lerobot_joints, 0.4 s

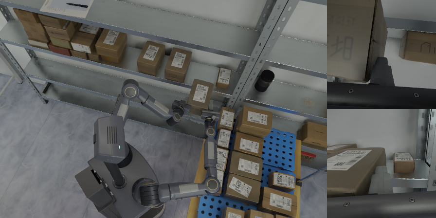R joints 28 84 75 78 -1 -4 86, 714 34 1131, 69 72 4, 72 -70 1, 0. L joints -4 39 29 107 62 -76 -57, 597 144 1134, 84 42 -34, -47 88 -6, 0. Torso joints 577. Base. Camera -77 -451 2583, 31 38 -87, 80 -60 2
{"right_j1.pos": 27.8, "right_j2.pos": 83.6, "right_j3.pos": 75.4, "right_j4.pos": 78.3, "right_j5.pos": -1.1, "right_j6.pos": -3.9, "right_j7.pos": 86.5, "right_grip.pos": 0, "left_j1.pos": -3.7, "left_j2.pos": 39.3, "left_j3.pos": 29.3, "left_j4.pos": 106.7, "left_j5.pos": 61.6, "left_j6.pos": -76.0, "left_j7.pos": -56.7, "left_grip.pos": 0, "t1.pos": 576.5, "forward.pos": 0.0, "left.pos": 0.0, "turn_left.pos": 0.0}

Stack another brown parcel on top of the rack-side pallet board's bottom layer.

{"right_j1.pos": 27.5, "right_j2.pos": 84.3, "right_j3.pos": 76.1, "right_j4.pos": 79.8, "right_j5.pos": -1.6, "right_j6.pos": -2.6, "right_j7.pos": 86.1, "right_grip.pos": 0, "left_j1.pos": -4.0, "left_j2.pos": 39.8, "left_j3.pos": 29.5, "left_j4.pos": 106.1, "left_j5.pos": 60.1, "left_j6.pos": -75.1, "left_j7.pos": -56.4, "left_grip.pos": 0, "t1.pos": 576.8, "forward.pos": -0.1, "left.pos": -0.8, "turn_left.pos": 0.1}
